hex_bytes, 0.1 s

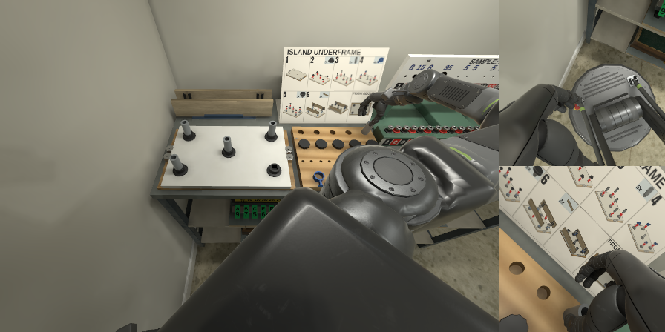R 463 483 578, -1 100 0, -19 0 98, 46, tips 15 16 125, 24 77 126, 7 78 126, -10 40 66, -21 39 59. L -180 627 -105, 68 71 -17, 56 -66 -51, 96, tips 15 12 123, 21 -106 124, 4 -106 125, -13 -107 122, -28 -104 102. Base. Head -46 54. Camera 1417, 1 81 58, 100 -1 0

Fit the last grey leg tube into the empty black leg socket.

7A47F781E8007FE7D884C800800800800800800800800800800800800800800800800800800800800800000800800800800800800800800800800800800800800800800800800800800
